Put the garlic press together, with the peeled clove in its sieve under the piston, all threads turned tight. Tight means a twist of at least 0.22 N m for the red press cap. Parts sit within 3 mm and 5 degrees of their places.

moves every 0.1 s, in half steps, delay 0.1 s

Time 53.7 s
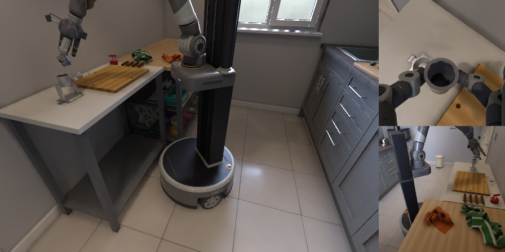C534 R346562490444582485473499596037t500468676i530602674m500528678r470602674e474463500

R475492459490514533500
R477498458493512529500
R480502463494512527500
R485510476495510519500
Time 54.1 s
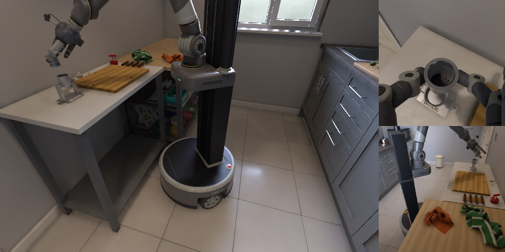C534 R340561481426566487483501599037t500468676i530602674m500528678r470602674e475463501

R491512488499506512500
R494508488498502508500
hold
R500498500
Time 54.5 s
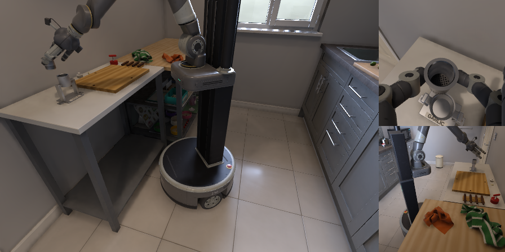C534 R339562480422561488486501599037t500468676i530602674m500528678r470602674e472463506

hold
hold
R515508506502500500500
R530518511502500499500e508494520
